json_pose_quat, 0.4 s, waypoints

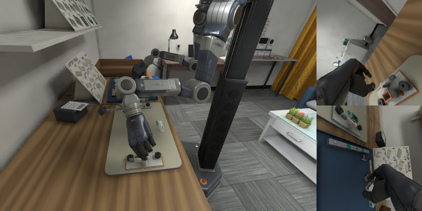R 509 -170 903, 39 -35 -85, 56 83 -8, 17, tips 15 25 125, 15 69 126, 7 43 74, -10 40 66, -21 39 60. L 327 530 896, -37 -3 -93, 21 -98 -5, 7, tips 15 -31 124, 15 -63 126, 7 -44 74, -10 -40 66, -21 -39 60. Base. Camera 269 874 1298, 5 -86 -51, -99 -9 5
{"right": {"position": [0.509, -0.170, 0.903], "rotation": [0.248, 0.269, 0.923, -0.117], "gripper": 0.017, "thumb": [0.015, 0.025, 0.125], "index": [0.015, 0.069, 0.126], "middle": [0.007, 0.043, 0.074], "ring": [-0.010, 0.040, 0.066], "little": [-0.021, 0.039, 0.060]}, "left": {"position": [0.327, 0.530, 0.896], "rotation": [0.006, -0.976, -0.111, 0.188], "gripper": 0.007, "thumb": [0.015, -0.031, 0.124], "index": [0.015, -0.063, 0.126], "middle": [0.007, -0.044, 0.074], "ring": [-0.010, -0.040, 0.066], "little": [-0.021, -0.039, 0.060]}, "base": [0.000, 0.000, 0.000]}

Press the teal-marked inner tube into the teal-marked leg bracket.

{"right": {"position": [0.544, -0.279, 0.893], "rotation": [0.276, 0.448, 0.829, -0.189], "gripper": 0.016, "middle": [0.006, 0.043, 0.073]}, "left": {"position": [0.326, 0.530, 0.896], "thumb": [0.016, -0.031, 0.124], "middle": [0.007, -0.043, 0.073], "ring": [-0.010, -0.040, 0.065], "little": [-0.021, -0.040, 0.060]}}
